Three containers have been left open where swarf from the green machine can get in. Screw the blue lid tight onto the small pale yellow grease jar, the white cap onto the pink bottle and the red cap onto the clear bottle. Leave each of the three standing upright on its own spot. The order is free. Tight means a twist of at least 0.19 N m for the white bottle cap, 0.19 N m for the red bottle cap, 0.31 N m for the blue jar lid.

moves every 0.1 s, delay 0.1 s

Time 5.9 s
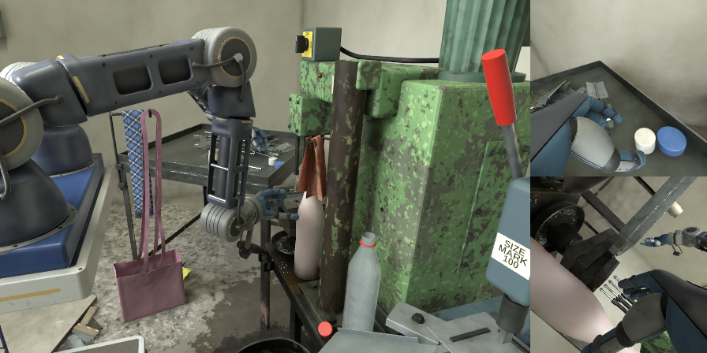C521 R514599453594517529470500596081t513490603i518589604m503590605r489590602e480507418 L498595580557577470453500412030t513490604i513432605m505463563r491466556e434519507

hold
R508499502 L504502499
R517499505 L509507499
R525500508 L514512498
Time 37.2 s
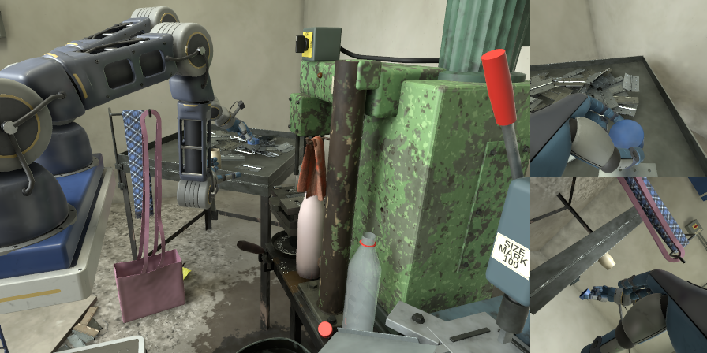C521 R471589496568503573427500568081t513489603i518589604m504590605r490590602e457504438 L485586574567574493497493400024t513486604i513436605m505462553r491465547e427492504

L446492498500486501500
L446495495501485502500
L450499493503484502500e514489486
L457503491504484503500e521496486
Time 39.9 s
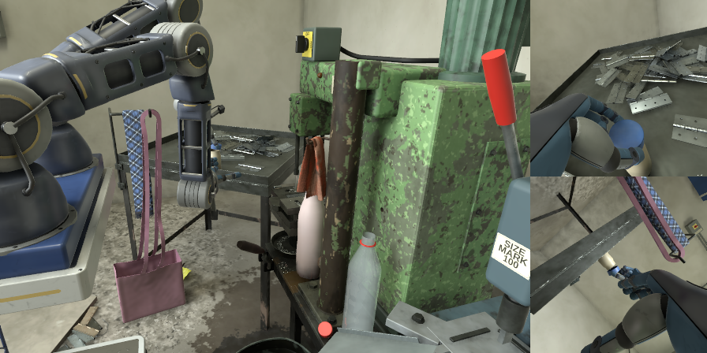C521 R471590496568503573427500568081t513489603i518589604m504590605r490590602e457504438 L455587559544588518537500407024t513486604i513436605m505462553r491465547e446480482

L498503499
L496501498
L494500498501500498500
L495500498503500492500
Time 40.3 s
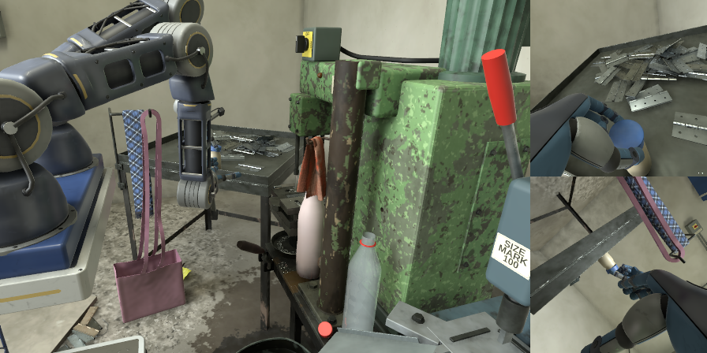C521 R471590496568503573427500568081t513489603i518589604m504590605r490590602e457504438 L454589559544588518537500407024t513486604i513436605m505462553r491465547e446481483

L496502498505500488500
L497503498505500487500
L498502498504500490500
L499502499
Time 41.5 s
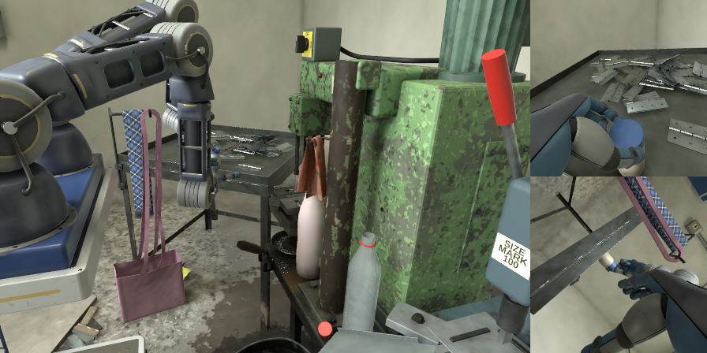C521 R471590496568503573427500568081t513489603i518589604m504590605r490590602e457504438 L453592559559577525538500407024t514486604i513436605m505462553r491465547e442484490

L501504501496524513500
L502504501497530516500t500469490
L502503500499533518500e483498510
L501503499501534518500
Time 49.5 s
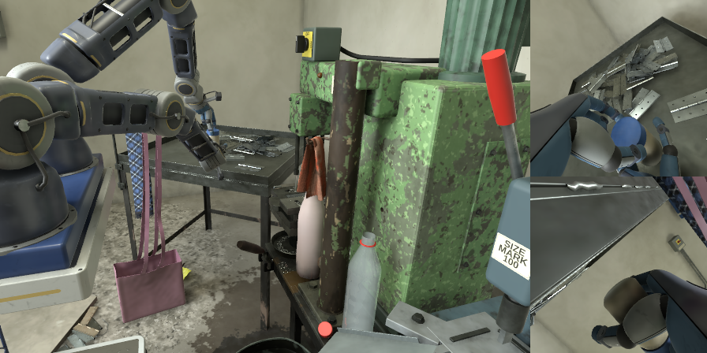C521 R457589565546504589411500546040t513513605i518565605m503566605r490566602e439538448 L453575559520598500495501400024t517486604i516436605m505462553r491464546e442470478

Rt500504500i500495500m500495500r500495500
Rt500504500i500495500m500495500r500495500
Rt500504500i500495500m500495500r500495500
Rt500504500i500495500m500495500r500495500
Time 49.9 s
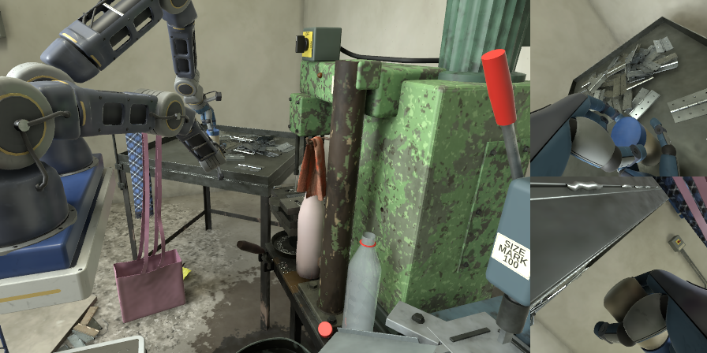C521 R457589565546504589411500546031t513517605i518560605m503560605r490561602e439538448 L453575559520598500495501400024t517486604i516436605m505462553r491464546e442470478

Rt500504500i500495500m500495500r500495500
Rt499505500i500495500m500494500r500495500
Rt499502500i500499500m500494500r500495500
Rt500499500i500501500m500494500r500495500
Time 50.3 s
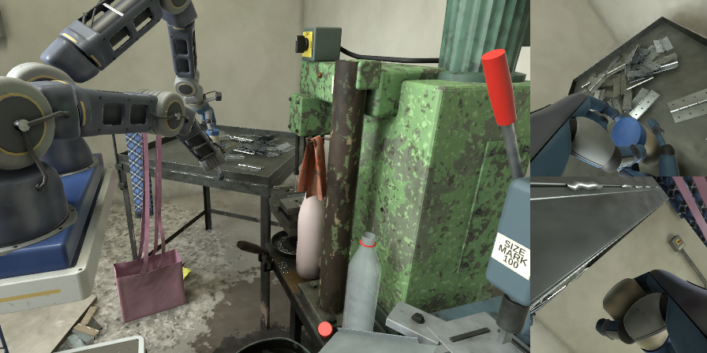C521 R457589565546504589411500546021t513521605i518555606m503554606r490554602e439538448 L453575559520598500495501400024t517486604i516436605m505462553r491464546e442470478

Rm500494500r500495500
Rm500494500r500495500
Rm500494500r500495500
Rt500504500i500498500m500499500
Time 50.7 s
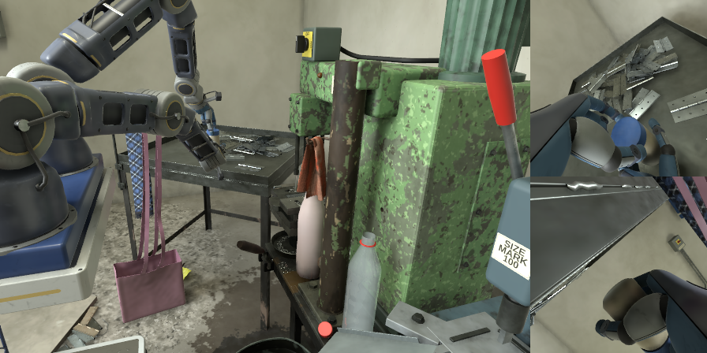C521 R457589565546504589411500546019t513519605i518556606m503545606r490548603e439538448 L453575559520598500495501400024t517486604i516436605m505462553r491464546e442470478

Rt501515497i500492498m501498498r500498499 Lt501469490i501531490
Rt502526491i499486495m501495496r500496498
Rt503530488i499484494m501493496r501494497
Rt502526489 Lt504468490i492531488
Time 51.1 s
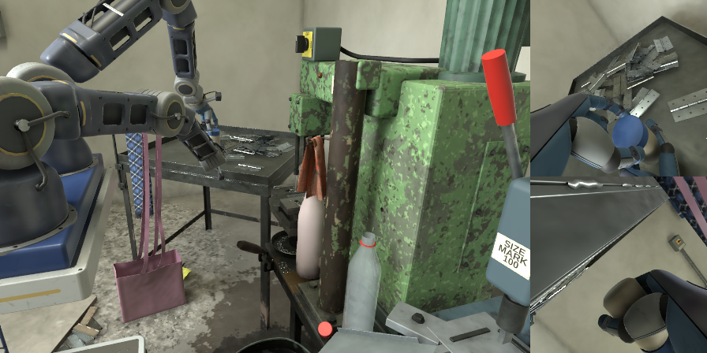C521 R457589566546503589411500546006t514528602i517551603m504542603r489546602e439538448 L453575559519598499495500400023t512486604i527439606m505462553r491464546e442470478

Rt501522491r501495498 L500498500501505500500t508468490i490530487
L500498501501514502500t511468490i494531488
L499499501501525503500i502529490e490502512
L499498500501535504500t502467490i505527491
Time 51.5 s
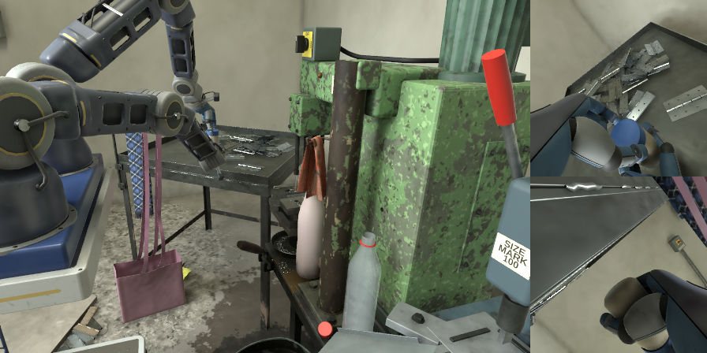C521 R457589565546504589411500546006t514527602i517550603m504542603r490546601e439538449 L453575559517599497475501403024t522487604i512438605m505462553r491464546e440471480

L500498500502541505500
L500498500503542504500t495469490i505528490
L500499499503542503500e491513518
L500499499504542503500t493469490i503529490
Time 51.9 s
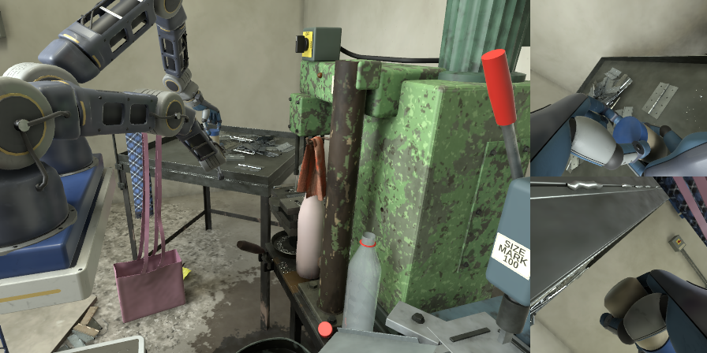C521 R457589565546504588411500546006t514527602i517550603m504541603r490546601e439538448 L453575559507600494423501436024t522486604i514437605m505462553r491464546e434474488

L500499499504542503500
Rt501522492i500490497 L500498499505542502500
L499498499505542501500
L499499500505541500500t493469490i505530490
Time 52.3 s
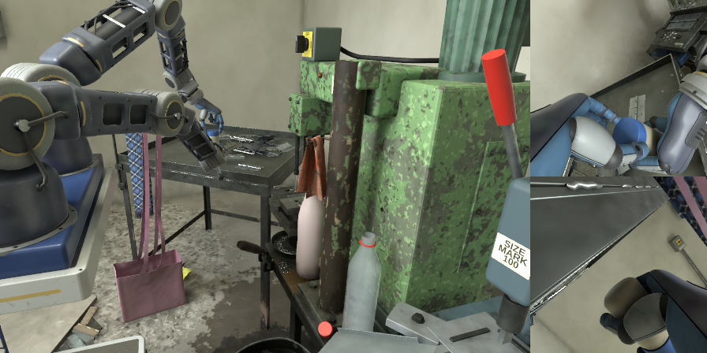C521 R457589566546504588411500546006t513527602i518550603m504541603r490546601e439538449 L454575559501600498400500494023t521486604i511437605m505462553r491464546e431481496

L499499500505539499500
L499499499505535499500
L499499500504529499500
L500499500503523498500t495470490i506531489
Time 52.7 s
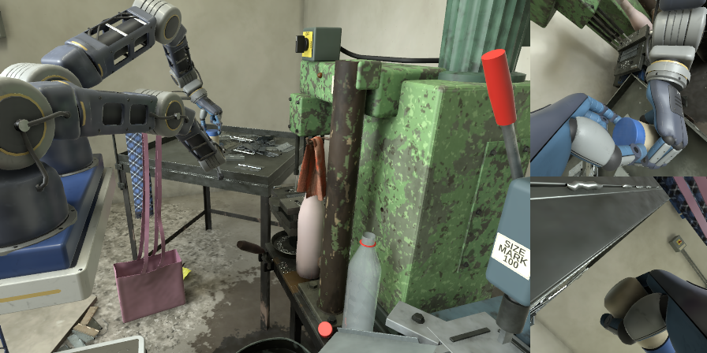C521 R457589566547504588412501547006t513527602i518550603m504542603r490546601e439538449 L453575559502600504411500545023t518485604i511436605m505462553r491464546e429489501

L500499500502518498500
L500498500502513499500
L500499500501508499500t494470490
hold
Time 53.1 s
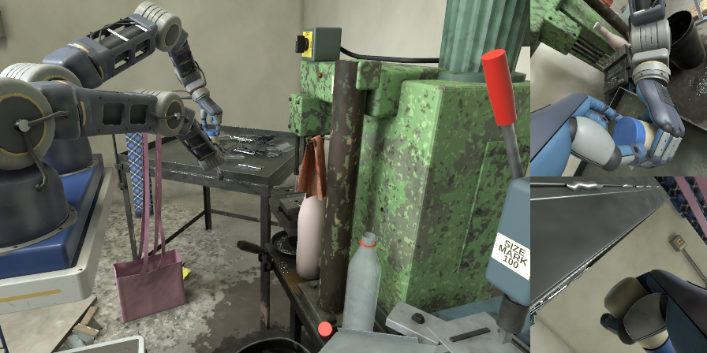C521 R457589566547504588412500547006t513527602i518550603m504541603r490546601e439538449 L453575559505600505421501561023t518485604i514436606m505462553r491464546e428492503

L500499500501501500500
hold
Lt493470490
L500498501501506499500
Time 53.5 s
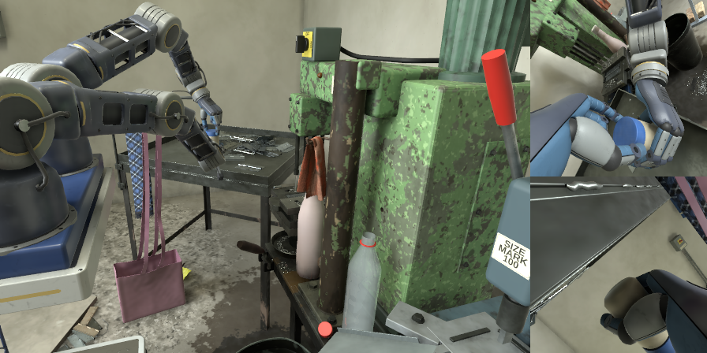C521 R457589566547504588412500547006t513527602i518550603m504541603r490546601e439538449 L453575559505600505422501562023t518485604i514435606m505462553r491464546e428492503

L500498500502516498500
L500499500503526498500
L500499500503532497500t492470490
Rr500495498 L499499501503533496500
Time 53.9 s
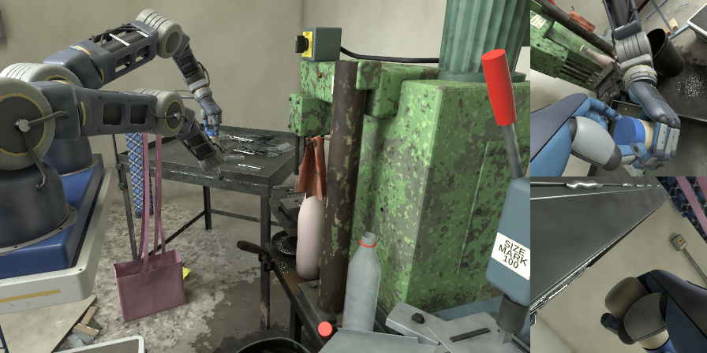C521 R457589566548504588412500548005t513528602i518549603m504541603r490546601e439538449 L453575559510599505446501584023t519484604i513435606m505462553r491464546e428499506

L499499501502528497500t489471490i504533488
L500499500502520498500
L501499500501512498500t487473490i506534488
L501499500501507499500
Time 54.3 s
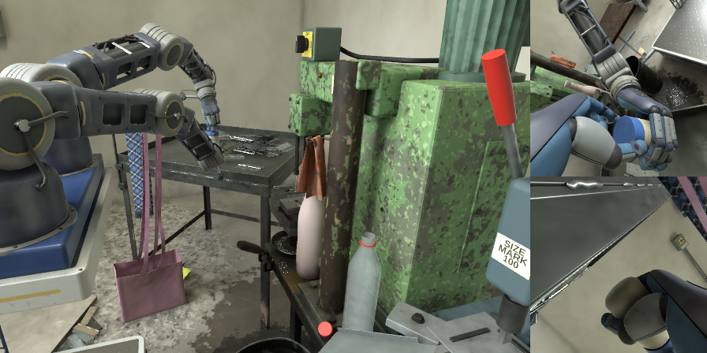C521 R457589566548504588412500548004t512528602i518549603m504540602r490545600e438538449 L453575559514599503473501596022t520483604i511434605m505462553r491464546e427505508

L500499500501505499500
L500499500501505499500t485473491
L500499500501505499500
Lt483473490
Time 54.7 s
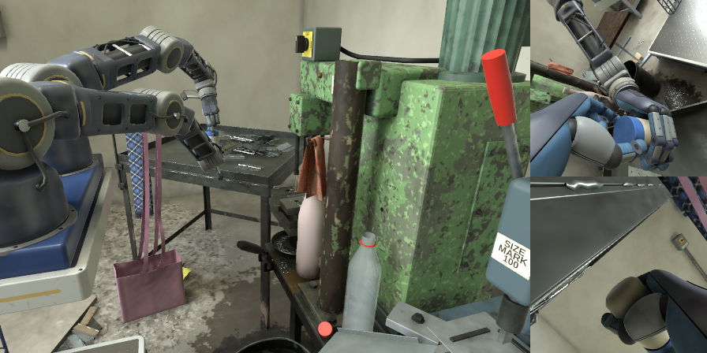C521 R457589566548504587413501548004t512528602i518549603m504540602r490545600e438538449 L453575559515599502478501597022t521483604i511434605m505462553r491464546e427506508

L501499500501503500500
L501499500501503500500
Li506535487
hold
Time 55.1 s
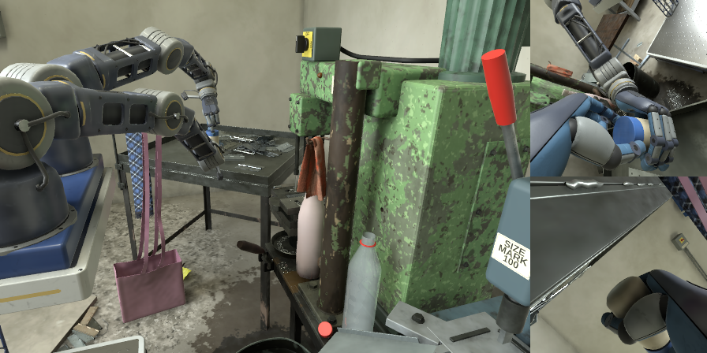C521 R457589566548504587413500548003t513529602i518549603m504540602r490544600e438538449 L453575559515599502479501598022t519482604i511433605m505462553r491464546e427507508

R498498497t501510497i500496499m500499499r500498499 L501499500501500502500
Rt500499500i500499500m500501500r500501500 L502499500500497507500
R498498496t500497500i500502500m500503500r500503500 L503499501498495511500t486474490
R498499496t499496500i500504500m500505501r500504500 L503499501498494512500
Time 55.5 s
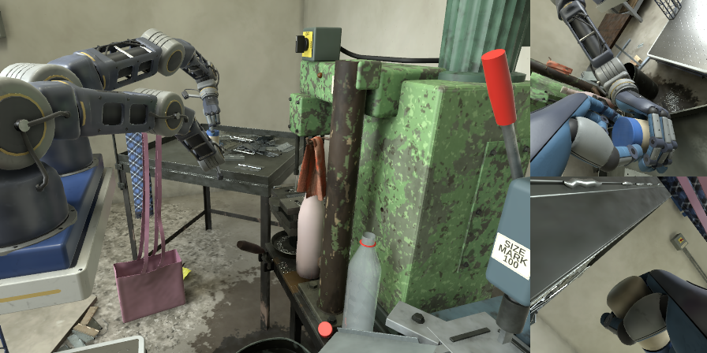C521 R457589565548504588412500548009t513524602i518551603m504541602r489545600e439537449 L453575559506600500474502597022t506484604i515435605m505462553r491464546e428510509

R498499496t499492501i500511501m501518502r500517501 L503499501498493511500t498473492i502533489
Rt500480502i500528502m500531502r500532501 L505499501498494510500t506474493i501531490
R498499497t500471501i500532500m500536500r500528501 L504499500498494509500t513474494i498528490e483543510
Rt500478500i500519499m499521500r500515501 L501499498499496506500t519474494i492520492e487532506
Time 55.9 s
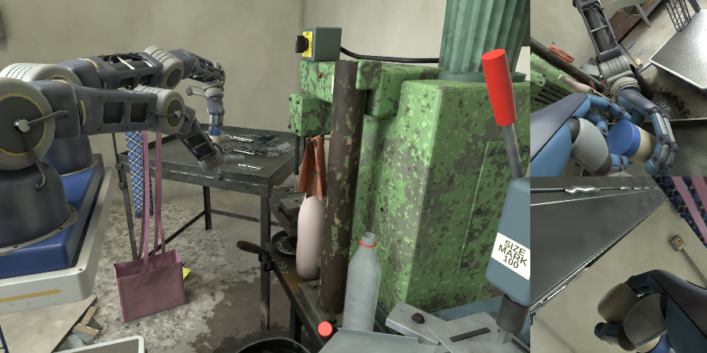C521 R456589565546503589411500546057t513505604i518578606m505571605r489574602e439536449 L454575559490599495466501594014t492480600i526444605m505462553r491464546e424524512

R498498497t500492500i500501500m499508500r500506500 Lt522474494
R495498490t500503500m499500501r500502500 Lt523473494i495525490
R491499483 L500499499500500499500t520472493i500530489
R488498477
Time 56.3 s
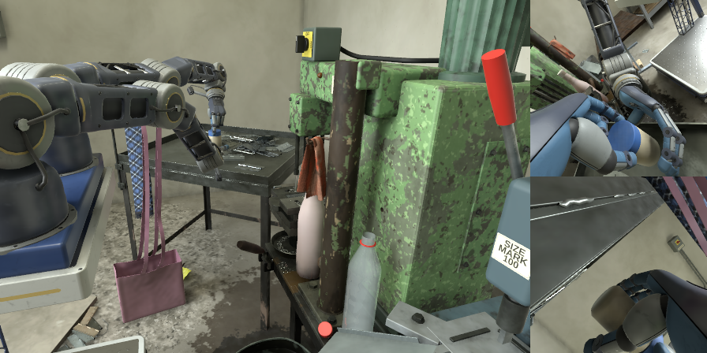C521 R455589562546504589411500546069t513498604i518580605m504579605r489579602e439534449 L453575559488599495464500593023t506485604i514437605m505462553r491464546e423527512

R487498474
R487498474
R488499477 Lt509468490
R491499483
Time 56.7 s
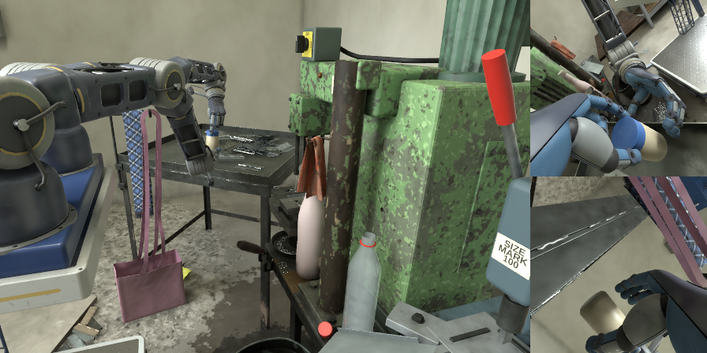C521 R449589550546504589411500546067t513500604i518579605m503579605r489579602e440520449 L454575559488599495464500593022t509486604i524438606m505462553r491464546e423527512

R494499489e504493498 Lt511468490i493530488
R497499494
Lt512468490
hold
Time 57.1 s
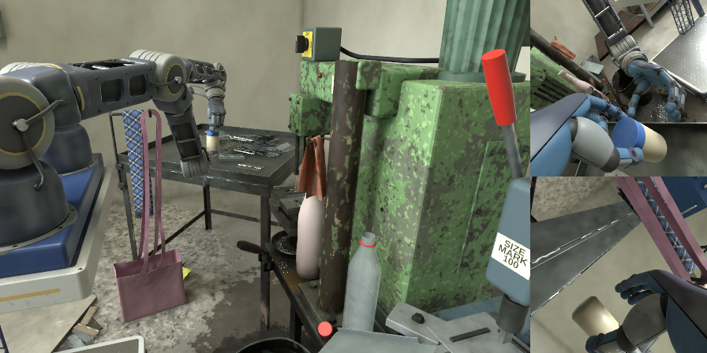C521 R447589548546503589411500546067t513500604i518579605m503579605r489579602e441518448 L454575559488599495464500593024t513486605i519437606m505462553r491464546e423527512

hold
hold
hold
Li498530489
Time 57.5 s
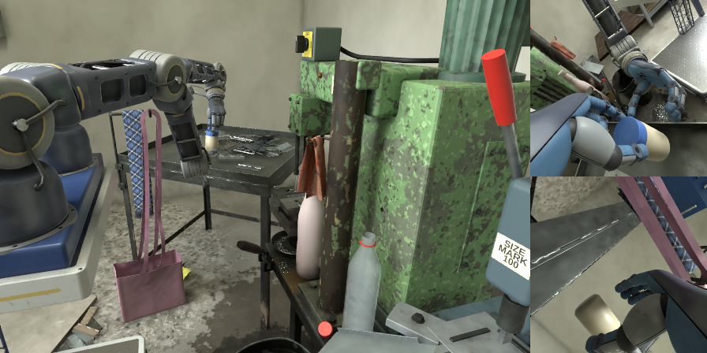C521 R447589548546503589411500546067t513500604i518579605m503579605r489579602e441518448 L454575559488599495464500593024t519487605i518437606m505462553r491464546e423527512

L500498500500498499500e503489499
R499498499 L499498500500495496500t503467489i494531487e507471496
L499498499500493493500t510467488i486531486
L498499498501492493500
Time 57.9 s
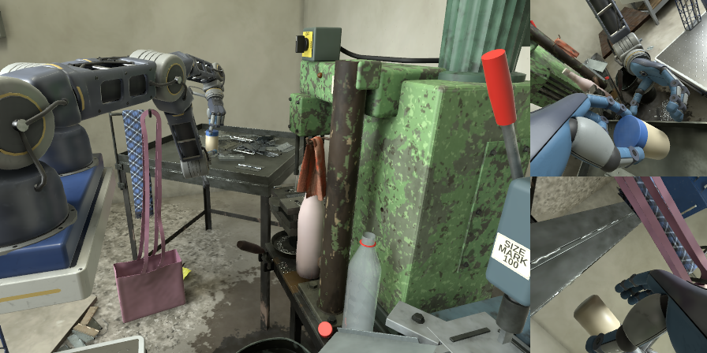C521 R447589548546504589411500546067t513500604i518579605m503579605r489579602e441518448 L454575560494600494458503591024t518487605i515437605m505462553r491464546e425517511

L499501498501486495500t506467489i501529490
L500502498501479498500t496468490i504526492
L500503499500476500500
L500505499500476500500t491470491i505527491
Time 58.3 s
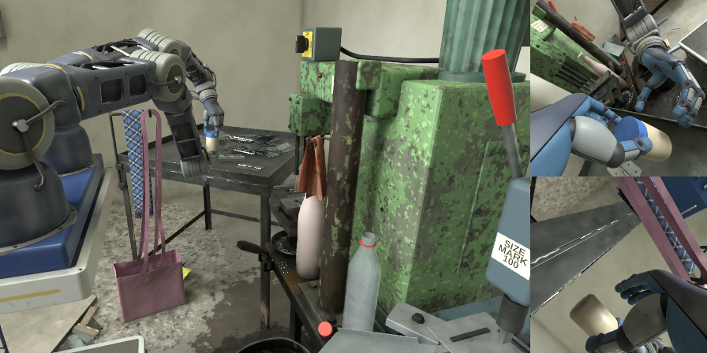C521 R447589548546504589411500546067t513500604i518579605m503579605r489579602e441518448 L454577559500600495439504579022t527485604i511438605m505462553r491464546e425507509

L500515499500482500500
L500525498500490500500t493470491i505529490
L500528498500496500500
L500523499
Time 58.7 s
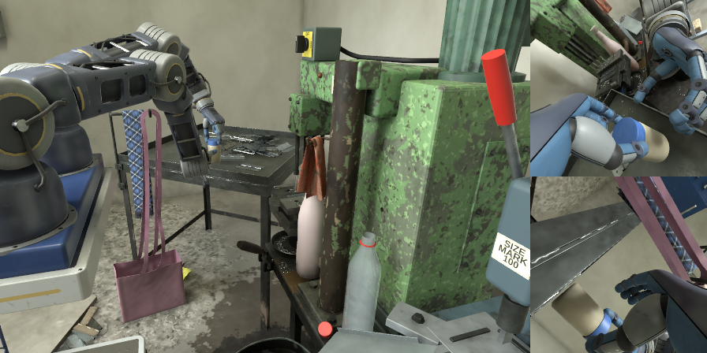C521 R447589548546504589411500546067t513500604i518579605m503579605r489579602e441518448 L454586559501600494422504563023t520485604i511437605m505462553r491464546e426505509

L499515500t496470490
L499508499
L500503499
L500502499
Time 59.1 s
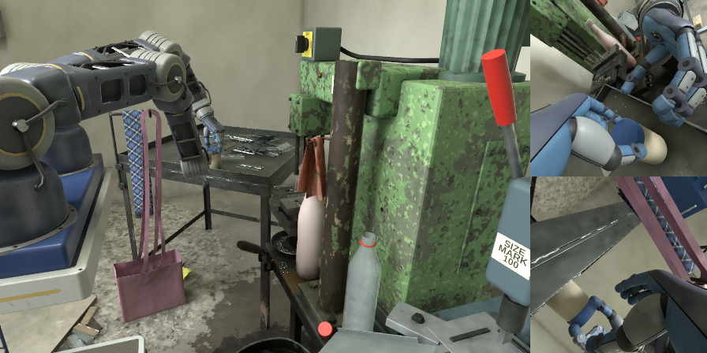C521 R447589548546504589411500546067t513500604i518579605m503579605r489579602e441518448 L454592559501600494422504563023t517486604i511437605m505462553r491464546e426509509

Lt498469490i505530489
hold
hold
hold
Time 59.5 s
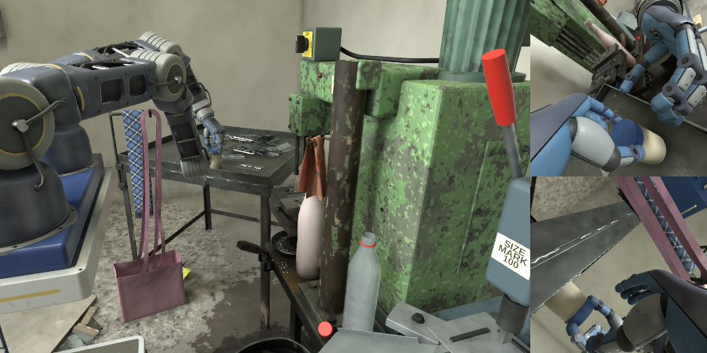C521 R447589548546504589411500546067t513500604i518579605m503579605r489579602e441518448 L454592559501600494422504563023t515485604i511436605m505462553r491464546e426509510

hold
hold
hold
Rm500498500 Lt500470490i505531489
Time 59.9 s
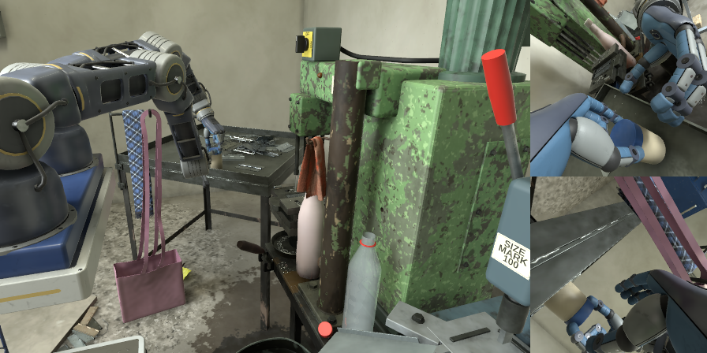C521 R447589548546504589411500546067t513500604i518579605m503579605r489579602e441518448 L454592559501600494422504563023t514485604i512436605m505462553r491464546e426509510

Rt500497500i498503500m500486496r500493500
Rt500493500i497507499m500470485r500475492
Rt500491499i496509498m501463466r502457470
Rt500493499m502474464r503465457
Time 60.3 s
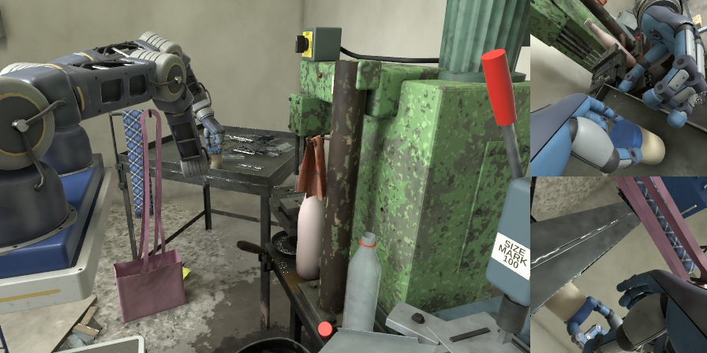C521 R447589548546504589411500546062t512495604i516584605m503555595r489560598e441518448 L454592559501600494422504563023t511486604i513436605m505462553r491464546e426509510

Ri498503499m501489475r502483468
Ri499501500r501497485
Rm500499496r500499494
Rr500500495 Lt505469491
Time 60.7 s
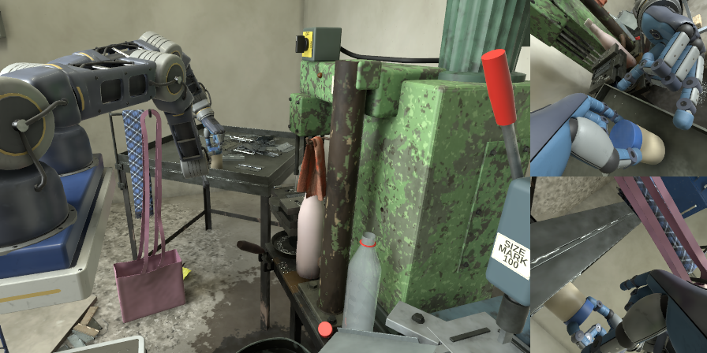C521 R447589548546504589411500546061t512489603i513589604m505537563r492533559e441518448 L454592559501600494422504563023t510485604i513436605m505462553r491464546e426509510

Rt500501500i500499500 Lt505471492i504529490
R504501493500503503500t500512501i499488501 L499500499501498500500t502485497i501515497
R511504482500506507500t500514501i499487501 L499500499500496500500t499500500i499500500
R520506470500510512500t500514501i500485501 L499499499500494500500t500502500i498498500
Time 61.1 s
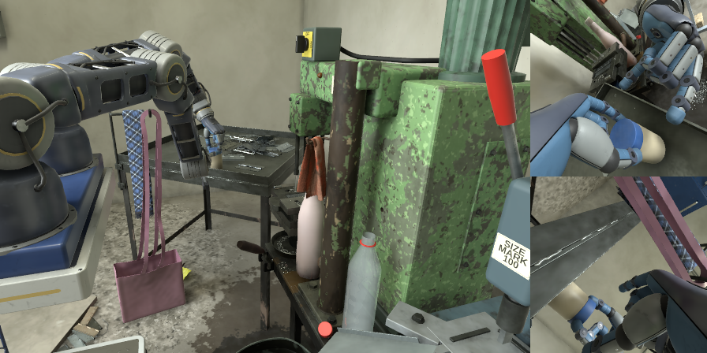C521 R450590544550506586414496550046t513499604i512579605m505536562r492534555e443517448 L454592559501600494421504561025t510487604i514436605m505462553r491464546e426508509

R527508460500514516500t500512500i500488500 L499499499500494500500t500504500i499496500
R531510455500516518500t500506500i500493500 L500499499500494500500t502511500i499489500m500501503r500501503
R531511453500516519500t501516498i501484498m500500498r500500498 L500499499500494500500t502515499i499484499m500501506r500502505
R530510452500517518500t500505500i500495500m501500500r500501500 L500496499t502510500i500491500m500502506r500502506
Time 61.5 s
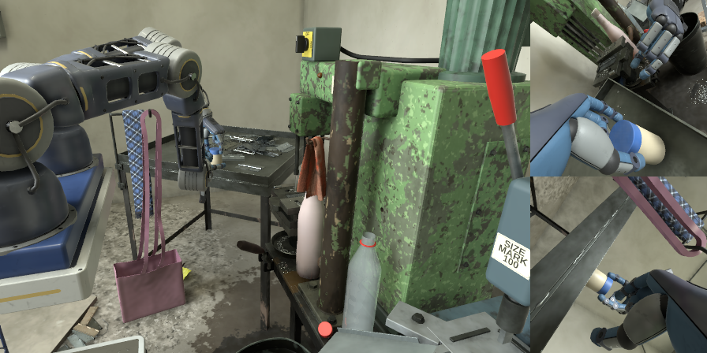C521 R463595525564521574431475568026t513512604i513565605m505536562r492534555e453514442 L454592559501600494415504553041t511497604i513424606m505463555r491465549e426506509

R529510452501518517500t501514498i502487498m500500498r500500499 L500491499501500500500t501504500m500500505r500501505
R529511452501518517500t500495501i500507501m500500501r500500501 L501481498501503499500t501499500i500501500m500500504r500501504
R529511452501518517500 L501471497501504499500t501499500
R528510452501518516500i499509501r500500501 L504470491502505497500m500500502
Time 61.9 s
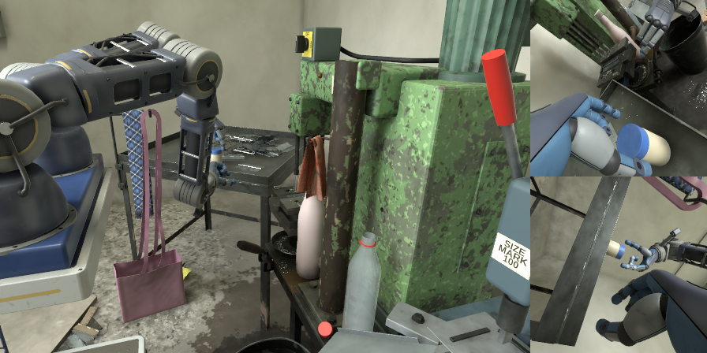C521 R474600507573537558456461581019t513517604i513561605m505536561r492534555e462514437 L455587559502600495416504555045t512501604i513421605m505464561r491466554e426503508

R527510451502518515500 L507477483503507494500
R527511450502519515500e528505475 L511486476504508492500e501473489
R526511450502519515500e528506473 L514492471505508490500e502474488
R525511450502519514500e526506473 L516496468505509489500e503477487
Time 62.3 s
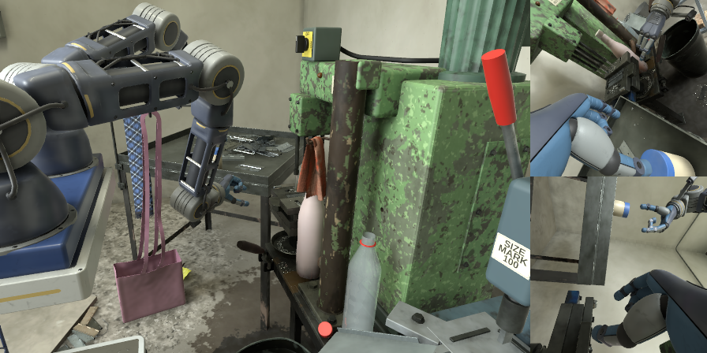C521 R488606482575555536494452587028t513512605i513567605m505536562r492534555e476515424 L460579550513599501424510564045t513500604i513421605m505464562r491467555e427489502

R524512450502520513500e524507472 L518501465506510488500
R524513449503520513500 L519504463506509487500
R523513449503520512500 L520505461506508487500
R522514449504521511500 L521506460506508487500
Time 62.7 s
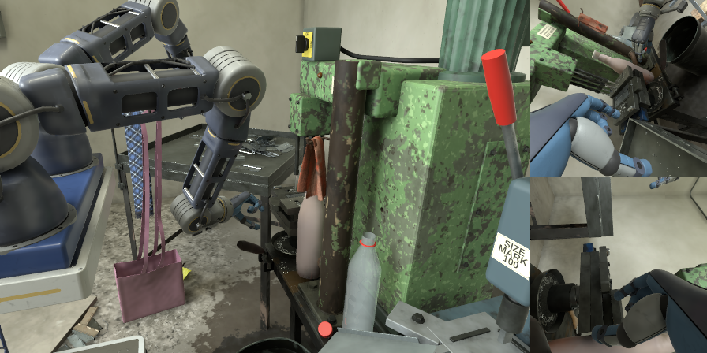C521 R498613459571569516529451582028t513512605i513567605m505536562r492534555e486518411 L469580534532595506436517575045t513500604i513421605m505464562r491467555e429481497

R521515449504521511500 L521508458507507487500
R521515448504521510500e519512463 L521509457507506487500
R521516448504521510500 L521509457507507487500
R522517449504522510500 L521509457507507488500
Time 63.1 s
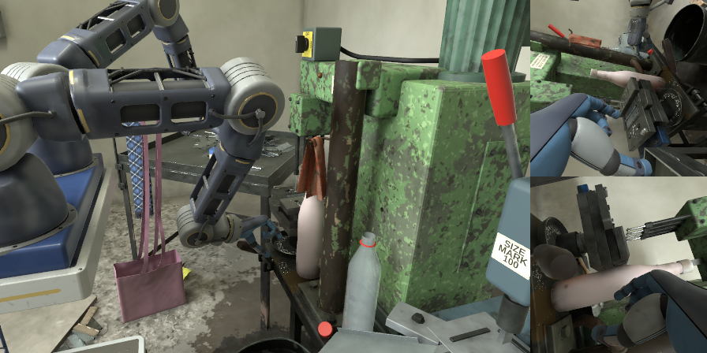C521 R506619439563578501557453567028t513512605i513567605m505536562r492534555e492522400 L477583518548587511446520582045t513500604i513421605m505464562r491467555e429479495

R523517450505522509500 L521509456508506488500
R525517451505522508500e511510460 L522509455508506487500e505501498
R528517452505522508500e509509459 L522510455508506487500e510509499
R529516457505521507500e506507464 L521510455508506488500e508507500
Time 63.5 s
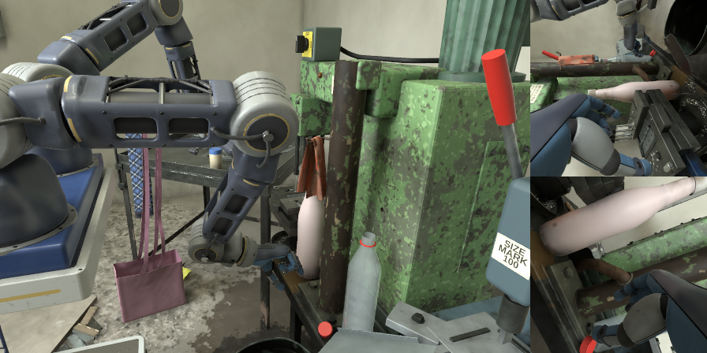C521 R517628414548587487584459536028t513512605i513567605m505536562r492534555e499527379 L489588497566573515459519589045t513500604i513421605m505464562r491467555e433480493

R529514463505519506500e504505470 L521509454509506488500e516513498
R525510472504515505500e502503477 L521509454509506487500
R519507481503511503500e501502486 L521510452509506487500
R511504489501506502500e500504493 L521510452510505488500
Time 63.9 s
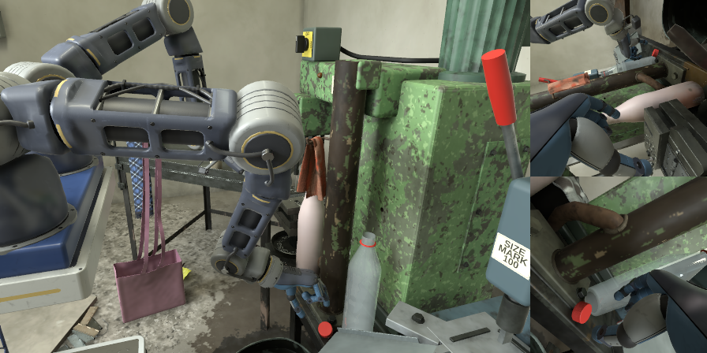C521 R527633402539591483592464515028t513512605i513567605m505536562r492534555e500528370 L497591479578560517469514594045t513500604i513421605m505464562r491467555e438484493

L521509451511504488500
L520508454510504488500
L517508459509504490500
L513505467507503492500
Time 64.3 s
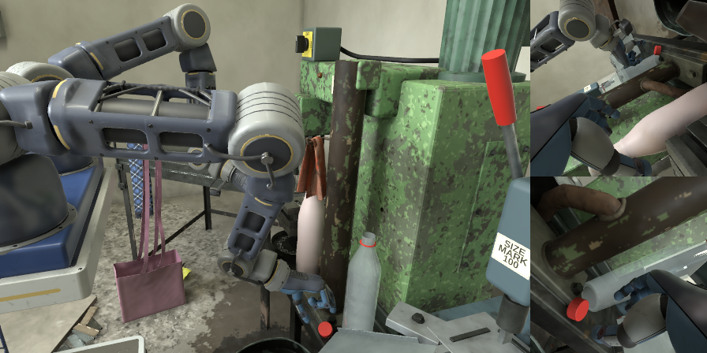C521 R529634401537591482593465512028t513512605i513567605m505536562r492534555e500529368 L507595459588542520476505597045t513500604i513421605m505464562r491467555e449493488

L509503476505502494500
L505502486503501496500
hold
hold
